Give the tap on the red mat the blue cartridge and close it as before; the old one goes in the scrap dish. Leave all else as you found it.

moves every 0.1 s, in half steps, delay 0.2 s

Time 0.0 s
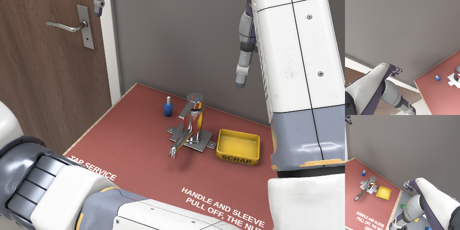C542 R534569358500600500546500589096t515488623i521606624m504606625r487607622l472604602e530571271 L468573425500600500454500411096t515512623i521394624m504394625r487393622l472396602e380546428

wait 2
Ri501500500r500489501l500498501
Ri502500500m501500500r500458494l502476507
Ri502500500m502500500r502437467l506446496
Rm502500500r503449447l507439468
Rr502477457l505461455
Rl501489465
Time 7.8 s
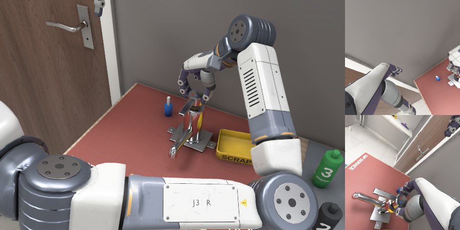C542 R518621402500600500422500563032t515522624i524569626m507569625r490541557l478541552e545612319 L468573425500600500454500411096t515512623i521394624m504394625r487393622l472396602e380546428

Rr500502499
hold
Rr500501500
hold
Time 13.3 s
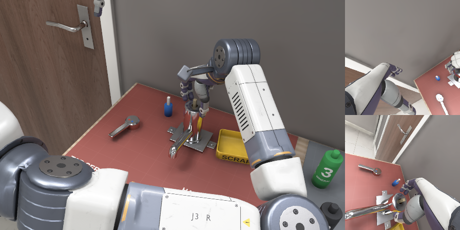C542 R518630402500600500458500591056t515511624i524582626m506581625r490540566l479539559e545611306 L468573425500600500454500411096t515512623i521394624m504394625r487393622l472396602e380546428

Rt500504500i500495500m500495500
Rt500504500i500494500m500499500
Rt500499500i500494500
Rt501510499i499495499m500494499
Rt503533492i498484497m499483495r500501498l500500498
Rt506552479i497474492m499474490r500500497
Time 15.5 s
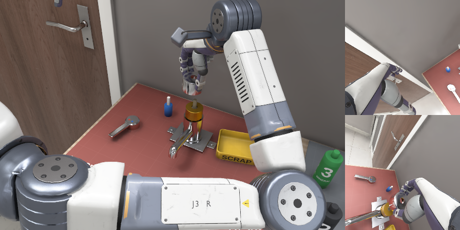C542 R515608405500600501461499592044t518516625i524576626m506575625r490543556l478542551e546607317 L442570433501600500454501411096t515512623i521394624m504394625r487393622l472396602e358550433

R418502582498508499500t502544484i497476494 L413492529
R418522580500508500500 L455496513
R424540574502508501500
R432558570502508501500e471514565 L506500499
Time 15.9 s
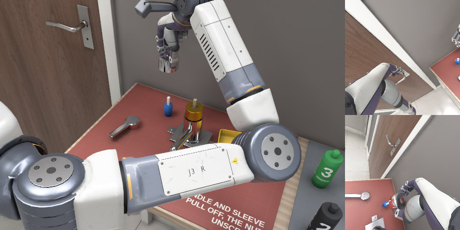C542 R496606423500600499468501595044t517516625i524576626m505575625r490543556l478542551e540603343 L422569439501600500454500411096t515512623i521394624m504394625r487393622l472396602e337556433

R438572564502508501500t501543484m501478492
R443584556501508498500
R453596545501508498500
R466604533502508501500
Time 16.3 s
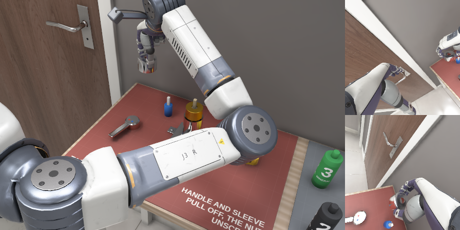C542 R484617435500600500473500596044t516516624i524576626m506575625r490543556l478542551e536606352 L423569439500600500454500411096t515512623i521394624m504394625r487393622l472396602e338557433

R478608522502508501500
R486610514500508500500
R493598507500506500500
R496576502
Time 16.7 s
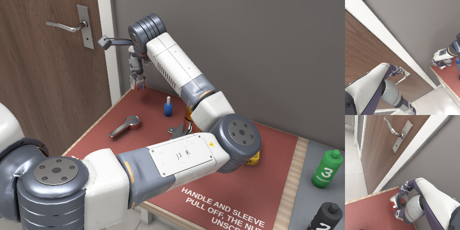C542 R478639441500600500478500598044t514516624i525575626m507575625r490543556l478542551e532616356 L423569439500600500454500411096t515512623i521394624m504394625r487393622l472396602e338556433

R500544500t502524495i498489498m499489497
Rt501500500i500499500m500499500
Rt500498500i500502500m500502500
Rt500497500i500504500m501504500
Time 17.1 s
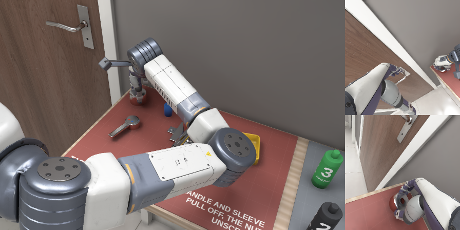C542 R477652442500600500480500598045t514515624i525575626m506575626r490543556l478542551e531625354 L423569439500600500454500411096t515512623i521394624m504394625r487393622l472396602e338556433

Rt500492499i500510499m500510499r500499502l500499501
Rt501489499i499513499m500513499r500500504l500500503
R500500500500502500500t501494500i499507500m499507500r500499505l500499503
Rt501500500m500501500r500497505l501498506
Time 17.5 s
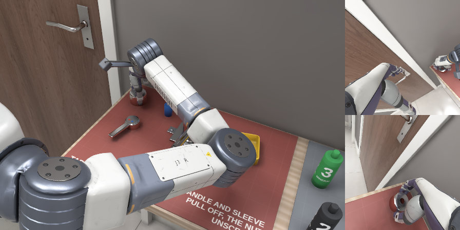C542 R477652442500600500480500598064t514506624i525585625m507585625r490542558l478541552e531625354 L423569439500600500454500411096t515512623i521394624m504394625r487393622l472396602e338556433

R500500500i500498500r500497504
R500496500t500503500m500499500r500498503l500500503
R500476500r500500502l500500502
R500452500t500505500i500496500m500496500r500501503
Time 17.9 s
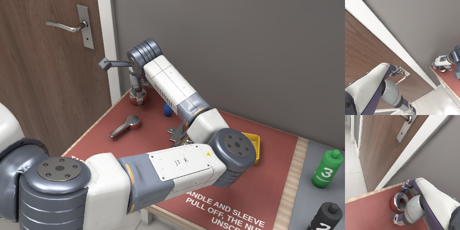C542 R477652442500600500481500598066t515506624i524587625m507587625r490540563l479539558e531625354 L423569439500600500454500411096t515512623i521394624m504394625r487393622l472396602e338556433

R502424497500502500500t500511500i499495500r500501501
R506404494500504500500t500504500i500497500r500500501
R513394487500506500500t500513499i500493500m500494499r500500499l501500499
R522394478500506500500t500497500i501500500m500499500r500500501l501500500
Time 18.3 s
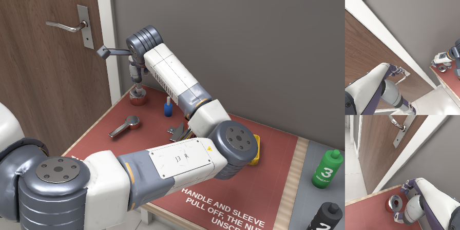C542 R477641442500600500482500598055t515513624i523582625m507583625r490540565l478539559e531621356 L423569439500600500454500411096t515512623i521394624m504394625r487393622l472396602e338556433

R531400468500506500500i500501500
R542408459500506500500t500493501r500500501l500500501
R552418448500506500500e527454460
R559430441500506500500
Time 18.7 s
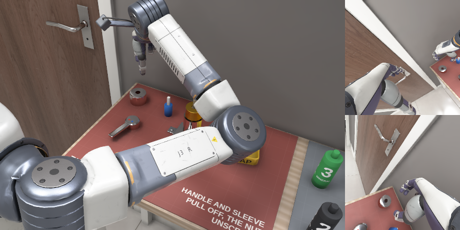C542 R482620437500600500486500599054t515513624i524581625m507581625r490540566l479539559e533611356 L423569439500600500454500411096t515512623i521394624m504394625r487393622l472396602e338556433

R566444434500508500500
R572462428498508499500
R576478426498506499500
R580496424500506500500
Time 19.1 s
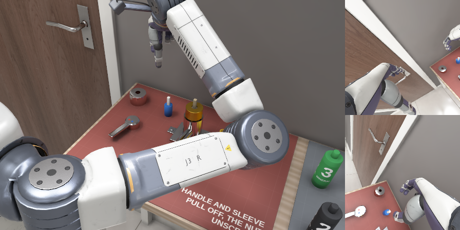C542 R495606424500600501491499600056t515511625i524582625m507582625r490540566l479539560e539603346 L423569439500600500454500411096t515512623i521394624m504394625r487393622l472396602e338556433

R577518424499506502500
R570538431497506501500
R556560446498506499500
R537578462500506500500
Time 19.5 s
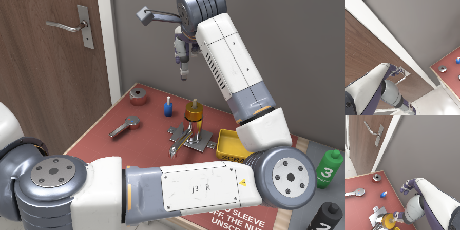C542 R511607409500600501495499600056t515511625i524582625m507582625r490540566l479539560e545604327 L423569439500600500454500411096t515512623i521394624m504394625r487393622l472396602e338556433

R518584481500506500500
R506580494500508500500t500506500i500495500m500495500
R500568500500508500500
R500552500500506500500i500495500m500495500
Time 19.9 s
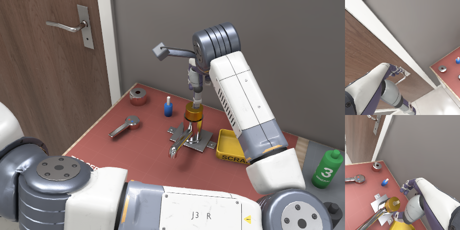C542 R517622402500600500500500600055t515511625i524582625m507582625r490540566l479539560e545608309 L423569439500600500454500411096t515512623i521394624m504394625r487393622l472396602e338556433

R500530500t500504500i500495500m500495500
Rt500504500i500495500m500495500
Rt500504500i500495500m500495500
Rt500506499i500498500m500497499
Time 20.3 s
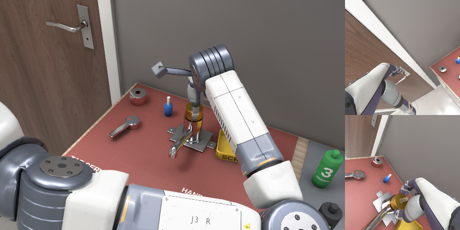C542 R518631402500600500504500600042t515518625i524575625m507575625r490540566l479539560e545611304 L423569439500600500454500411096t515512623i521394624m504394625r487393622l472396602e338556433

Rt501520495i499491498m499491497r500500497l500500498
R500500500500494500500t503534489i498484496m499485494
R500500500500456500500t504537487i498482495m499483494r500500497l501500497
R500500500500416500500t503537487i498480495m500481494r500500497
R500500500500392500500r500500497l501501497
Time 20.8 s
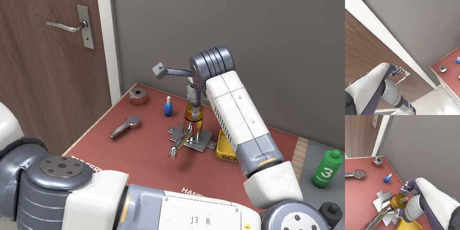C542 R518631402500600500492500600037t515521624i524573625m506573625r490540563l479539558e545611304 L423569439500600500454500411096t515512623i521394624m504394625r487393622l472396602e338556433

R499500502500386500500r500500497
R499500502500382500500r500500497l500500498e500514579
R500500500500388500500l500500498
R500500500500424500500t504537486r500501497l500500498
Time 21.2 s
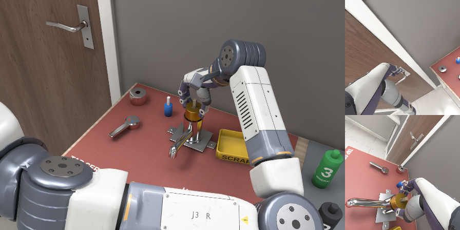C542 R518631402500600500424500565037t515521624i525572625m506573625r490540560l479540554e545614314 L423569439500600500454500411096t515512623i521394624m504394625r487393622l472396602e338556433

R500500500500468500500
Rl500501498
hold
Rr499501499
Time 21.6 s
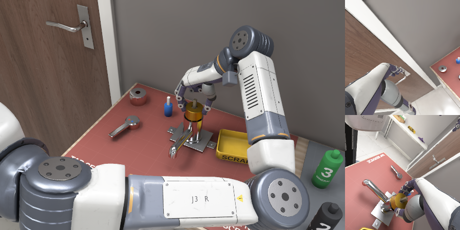C542 R518631402499600500407499536037t516521624i525572625m506573625r490541557l479540552e544615323 L423569439500600500454500411096t515512623i521394624m504394625r487393622l472396602e338556433

Rt501522495i498489498m500489497r500501500
R497498501t500502500i500499500m500499500r500500501l500500501
R494498501t500498500i500502500m500502500r500499501
R493498503t500497500i500504500m500504500
R488496504t500492499i500509500m500509500r500499501l500499501
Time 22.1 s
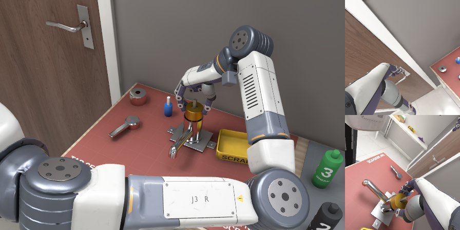C542 R517631402500600500407500536041t515518625i525573626m506573625r490541558l478541552e544615323 L423569439500600500454500411096t515512623i521394624m504394625r487393622l472396602e338556433

R481498507t500492499m500508500r500498503l501499504
R479498517i499505500r500500506l500499503
R485500536500506500500t500499500r500500505
R482500545500508500500t499504500l500500502
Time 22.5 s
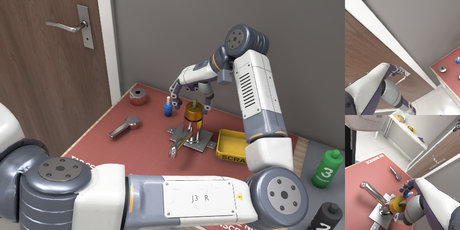C542 R514631403500600500407500536062t516505624i524582626m506582625r490539561l479540555e544615325 L423569439500600500454500411096t515512623i521394624m504394625r487393622l472396602e338556433

R464500539500510500500t498508500r500500502
R451500520500510500500t500511500r500500502
R448498492500510500500t505512501l500500502
R462498467500510500500t508509501
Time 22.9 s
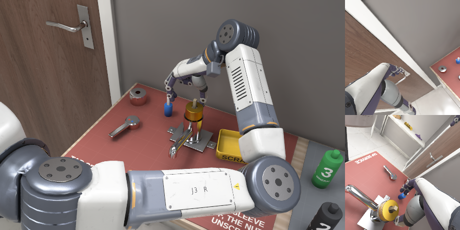C542 R509631411500600500409500542061t508506623i524582626m506582625r490540565l478540557e542616331 L423569440500600500454500411096t515512623i521394624m504394625r487393622l472396602e338556433

R487498451500512500500t513506501
R515500452500514500500t513498501r500500501l501500501
R541504465500512500500t509493501l501499501
R552504487499512502500t503489501
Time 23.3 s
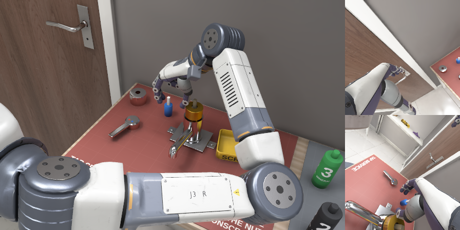C542 R504630405500600500412500547045t515522623i524582626m506582625r490540565l478540559e543616326 L422569439500600500454500411096t515512623i521394624m504394625r487393622l472396602e338556433

R555504515499512502500t498488501
R541504540500510500500t493488501
R519502554501510498500t492492500
R490502554500510500500t490501500
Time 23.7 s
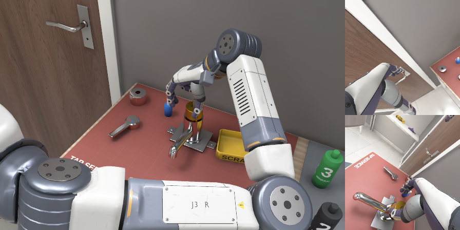C542 R514631404500600500417500555062t528505624i524582626m506582625r490540566l479539560e544616321 L423568439500600500454500411096t515512623i521394624m504394625r487393622l472396602e338556433

R465500542502508501500t489510500
R449500519502508501500t492514500
R446498490500510500500t500516500
R463498465500512500500t506511501e507492464
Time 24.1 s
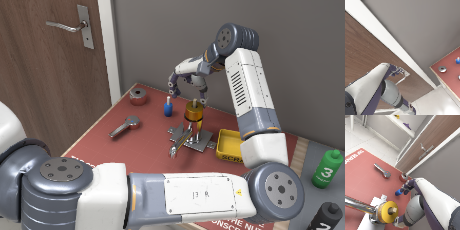C542 R512631412500600500420500559066t507501623i524582626m506582625r490540566l479539560e543616327 L424569439500600500454500411096t515512623i521394624m504394625r487393622l472396602e338556433

R489498449500512500500t514507502
R518500452500512500500t514498502
R542504466500512500500t510491501
R557506490500512500500t504486501
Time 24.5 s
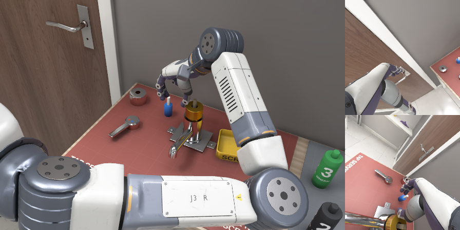C542 R505630406500600500424500565042t512525623i524582626m506582625r490540566l479539560e544615323 L422569439500600500454500411096t515512623i521394624m504394625r487393622l472396602e338556433

R558506517500512500500t497484501
R544504539500512500500t492485501
R518502556500510500500t489493500
R490502554500508500500t489503500
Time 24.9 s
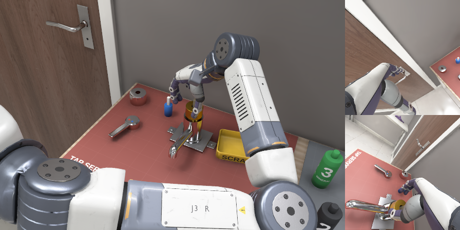C542 R515631406500600500430500572065t527503624i524582626m506582625r490540566l479539560e545615318 L423568438500600500454500411096t515512623i521394624m504394625r487393622l472396602e338556433

R463500540502508501500t488511500
R447498515502510501500t495514500 L494500501
R447498486500512500500t503513500
R465500462500512500500t510509501
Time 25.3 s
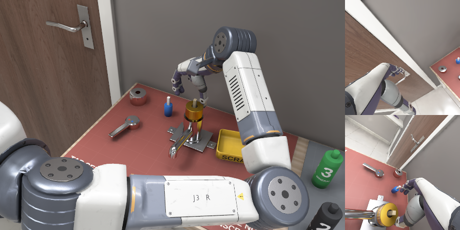C542 R513631414500600500434500575064t506503623i524582626m506582625r490540566l479539560e544615324 L423569439500600500454500411096t515512623i521394624m504394625r487393622l472396602e338556433

R493500449500512500500t516502502
R522502452500512500500t514493502
R547504466499512502500t509487502
R559506491499512502500t502484502
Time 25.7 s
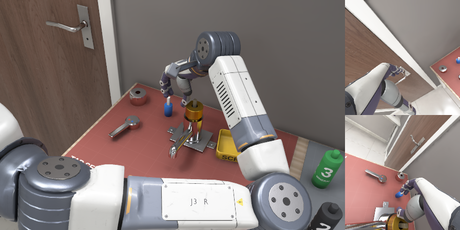C542 R507630407500600501440500580042t519525623i524582626m506582625r490540566l479539560e545615317 L422569439500600500454500411096t515512623i521394624m504394625r487393622l472396602e338556433

R557506519500512500500t495485501
R540504541500510500500t493492500
R512502554500510500500t491501500
R484502552500510500500t492508500e497500544
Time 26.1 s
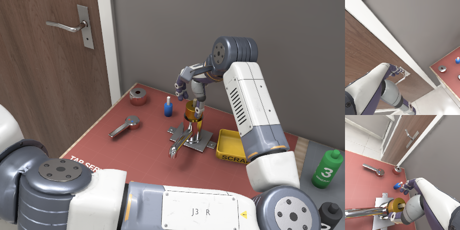C542 R517631408500600500447500585067t521500624i524582626m506582625r490540566l479539560e545614315 L423569439500600500454500411096t515512623i521394624m504394625r487393622l472396602e338556433

R458502537500510500500t496512500
R445500514500510500500t503513500
R445502482500512500500t508510501
R462502453500512500500t511503501
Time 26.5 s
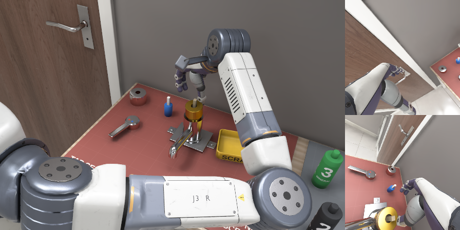C542 R512631416500600500452500588055t505512623i524582626m506582625r490540566l479539560e544614323 L423569439500600500454500411096t515512623i521394624m504394625r487393622l472396602e338556433

R494502433503512499500t507499501
R529500435502512501500t504498501
R562500455500510500500t502498500
R564500476500508500500t499505500i500495500m500495500
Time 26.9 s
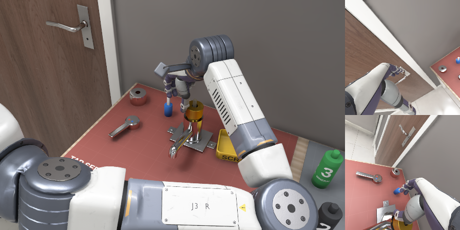C542 R508631406500600500458500591052t517515624i524582626m506582625r490540566l479539560e545614316 L423569439500600500454500411096t515512623i521394624m504394625r487393622l472396602e338556433

R539498492t498500500
R512498501t497499500i500495500m500495500
Ri500495500m500495500
R499500502i500495500m500495500
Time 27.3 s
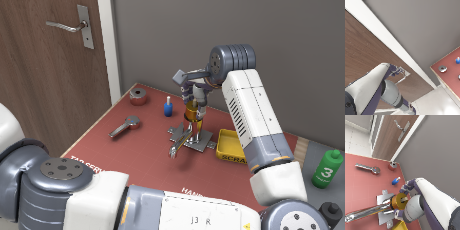C542 R518630401500600501463499593047t516516624i524578626m506578625r490540566l479539560e545611305 L423569439500600500454500411096t515512623i521394624m504394625r487393622l472396602e338556433

Ri500494500m500495500
Ri500499500m500495500
Rt500504499i500498499m500498499
Rt501514499i499494499m500495498r500501498l500501498
Rt502524495i499488497m500490496r500500497l500500497
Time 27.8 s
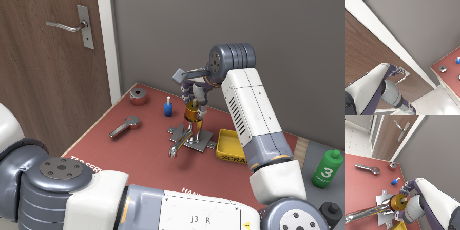C542 R517630402500600501462500593044t515514624i524573626m506573626r490540566l479539560e545611306 L423569439500600500454500411096t515512623i521394624m504394625r487393622l472396602e338556433

R501500498499496502500t502529493i498485496m500486495
R500500500499460502500t502527493r500500497l501500497
R500500500500416500500t502527493i498483496m499484495r500500497
R500500500500390500500r500500497l501501498
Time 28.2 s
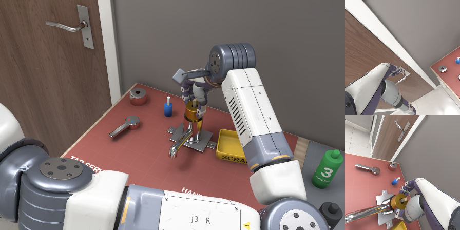C542 R518630402500600500459500591038t515519624i524572625m506572625r490540564l479539557e545612307 L423569439500600500454500411096t515512623i521394624m504394625r487393622l472396602e338556433

R502498501500390500500i498484496m499485495r500500497l500500498
R502492501500424500500t502527493m500486496r500500497l500500498e494502566
R500486500l500500498
R501486498t502527493r499501498l500501498
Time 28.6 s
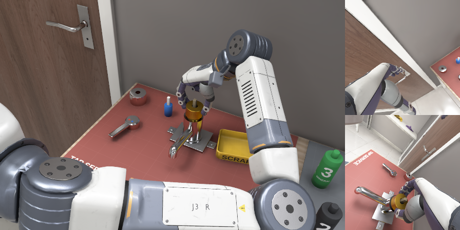C542 R517630402500600500413500549037t515519624i524571625m505571625r491540560l479540554e544615320 L423569439500600500454500411096t515512623i521394624m504394625r487393622l472396602e338556433

hold
hold
R500500500500500500500r500501499l500501499
R500500500
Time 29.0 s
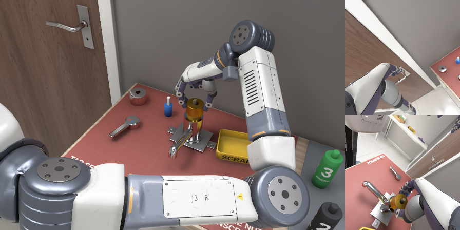C542 R518628402500600500407500536038t515519624i523571625m506571625r490540558l479540552e544614324 L423569439500600500454500411096t515512623i521394624m504394625r487393622l472396602e338556433

hold
R500488500t502530492i499484496m500485495r500501499
R500462500t502530491
R500436500t502531491r500502499
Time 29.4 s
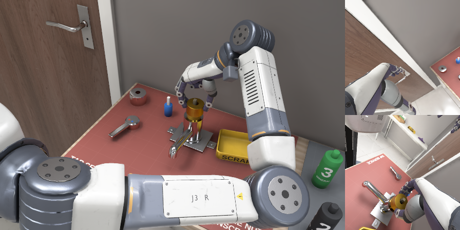C542 R518628402500600500407500536037t515519624i524571625m506571625r490541557l478541551e544614324 L423569439500600500454500411096t515512623i521394624m504394625r487393622l472396602e338556433

R501418498
R510412485
R528422458
R546442432e510466449
